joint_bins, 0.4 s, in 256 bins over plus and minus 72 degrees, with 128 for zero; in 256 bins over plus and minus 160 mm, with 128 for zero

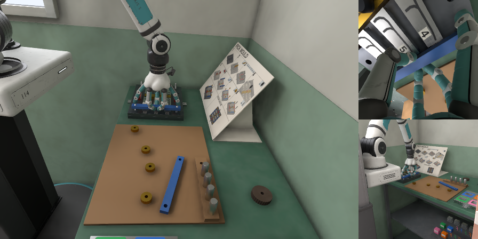R joints -28 33 115 2 32 109, 476 223 56, -1 1 -100, 12 -99 -1, 20, tips 0 -18 146, 89 -29 145, 10 15 146, -10 15 146, -90 -29 145. Torso joints 707. Base. Camera 601 -517 502, -3 83 -56, 99 9 8

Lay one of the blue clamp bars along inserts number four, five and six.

128 128 128 128 128 128 40 128 122 130 128 128 128 130 134 130 126 133 130 128 128 128 128 128 128 128
